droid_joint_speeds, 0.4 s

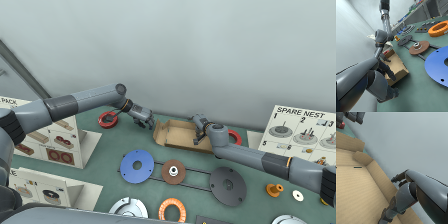R joints 34 46 -78 87 -16 -28 88, 572 -90 26, 23 9 -97, 89 38 24, 73, tips 17 -15 120, 29 104 124, 6 43 75, -13 40 67. L joints 45 58 -64 88 122 -52 -81, 516 152 83, -1 -19 -98, 7 98 -19, 10, tips 17 -27 123, 25 -62 124, 6 -44 74, -13 -41 66. Torso joints 820. Base. Head 6 52. Camera 123 9 718, 61 6 -79, 10 -99 0

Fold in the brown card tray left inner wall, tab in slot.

[0.00, 0.00, 0.00, 0.00, 0.00, 0.00, 0.00, 0.21, 0.000, 0.000, 0.000, 0.000, 0.000, 0.000, 0.000, 0.000, 0.000, 0.000, 0.000, 0.000, -0.11, -0.16, 0.08, -0.23, 0.08, -0.05, -0.22, 0.87, 0.000, 0.007, 0.003, 0.002, -0.007, 0.002, 0.000, 0.000, 0.004, 0.000, -0.001, 0.002, 0.000, 0.000, 0.000, 0.000, 0.00, 0.00]
